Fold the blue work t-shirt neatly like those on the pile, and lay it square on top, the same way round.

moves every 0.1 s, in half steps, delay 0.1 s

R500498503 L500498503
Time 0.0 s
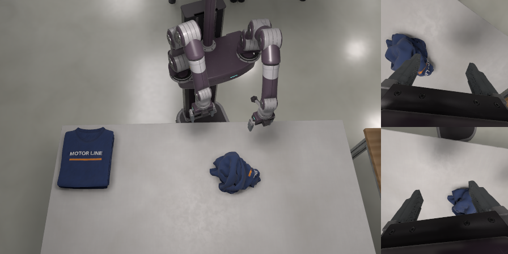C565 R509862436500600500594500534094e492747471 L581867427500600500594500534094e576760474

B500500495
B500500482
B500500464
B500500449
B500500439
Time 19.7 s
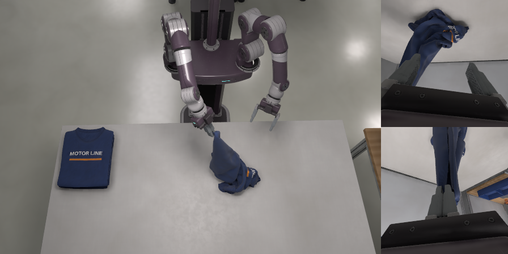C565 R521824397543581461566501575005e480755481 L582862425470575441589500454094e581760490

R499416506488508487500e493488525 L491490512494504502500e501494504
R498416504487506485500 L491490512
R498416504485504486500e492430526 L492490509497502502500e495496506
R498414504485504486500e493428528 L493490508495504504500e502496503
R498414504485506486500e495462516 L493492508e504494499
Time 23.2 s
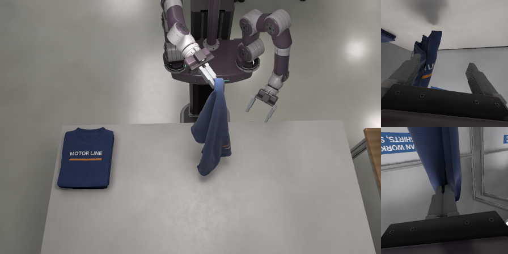C565 R519729400559517421580500560004e474740510 L575853432457562434583500445094e584753491

hold
hold
hold
hold
hold
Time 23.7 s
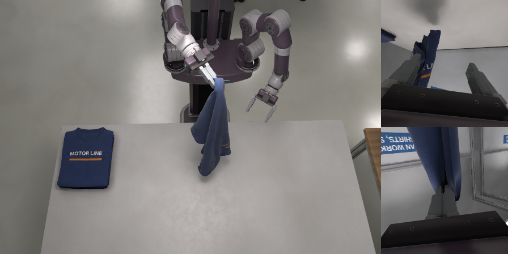C565 R519729400559517421580500560004e474740510 L575853432457562434583500445094e584753491

hold
hold
hold
hold
hold
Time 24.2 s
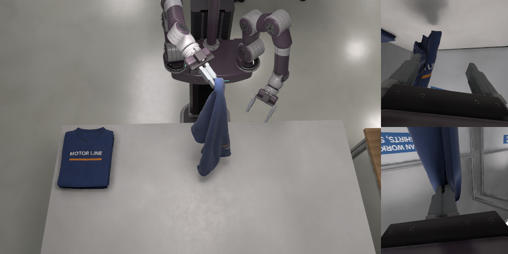C565 R519729400559517421580500560004e474740510 L575853432457562434583500445094e584753491

hold
hold
hold
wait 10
Re500498500 Le489508513
hold
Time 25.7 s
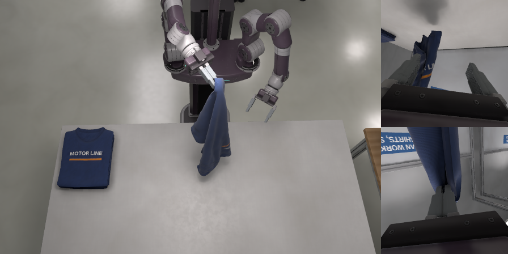C565 R519729400559517421580500560004e474740510 L575853432457562435583500445094e584753491

R497496500 L496502505
R498494497497502500500 L493506508504500499500
R498488491495504496500 L488512514513502501500
R499484488492506496500 L481518521518504501500e496496498
R495480484488508494500e500494497 L478526531524506499500e494498495
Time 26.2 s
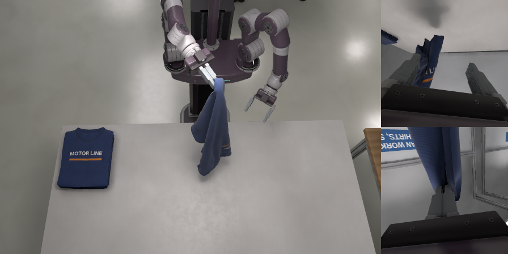C565 R519727398557514419582501558004e474740509 L573855435455566440583505444094e583754492

R493474478487512492500e501492494 L476534538530506497500
R491472477487514492500e501494492 L482534540531504495500e497496490
R491474477487514492500 L485532541530504493500
R489474478487514492500 L491528539527504490500
R489476478487514492500 L495528536528502487500
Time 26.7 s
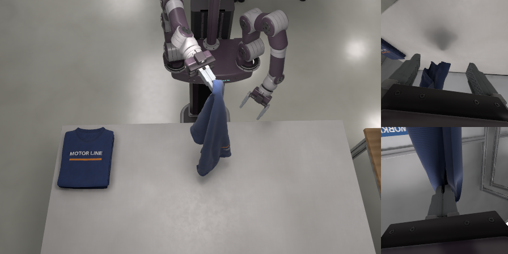C565 R517721391548501412588501548004e475739506 L569864445457582461581516443094e581752489

R487476479488514494500 L501526532524500485500
R486480481489514496500 L504522529521500485500
R485480483491516494500 L509518526519500481500
R484484485490516493500 L511516522516500481500
R482484486491516494500 L512514516513498481500
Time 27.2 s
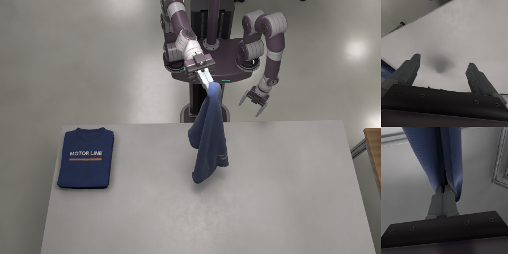C565 R514716386536491407593500536004e475740503 L570870452470593478583514446094e579751485

R481486484492518493500 L514512512510498480500
R479488485494518495500 L516508505506498478500
R481490487494518495500 L517506503503498478500
R479490488494518495500 L516502495499496478500
R477494489495518496500 L516500491496496481500
